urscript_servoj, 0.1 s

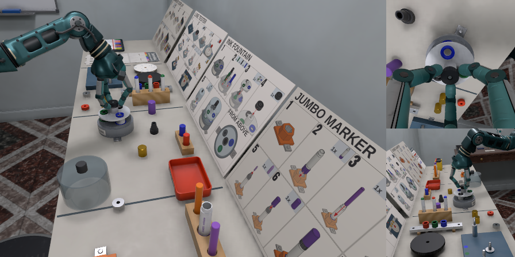R joints -19 11 96 -20 -73 -149, 487 101 942, -1 0 -100, -98 21 1, 31, tips 0 -24 152, 21 12 152, -20 12 151. Torso joints 825. Camera 447 -706 1361, 31 78 -55, 94 -34 4
servoj([-0.3307, 0.1860, 1.6782, -0.3545, -1.2658, -2.5960])
rq_move(201)
set_thumb([0.000, -0.024, 0.152])
set_index([0.021, 0.012, 0.152])
set_middle([-0.020, 0.012, 0.151])
set_torso([0.825])

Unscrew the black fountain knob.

servoj([-0.3931, 0.2598, 1.5732, -0.6035, -1.4834, -2.1109])
rq_move(185)
set_thumb([0.000, -0.029, 0.152])
set_index([0.025, 0.014, 0.152])
set_middle([-0.025, 0.014, 0.152])
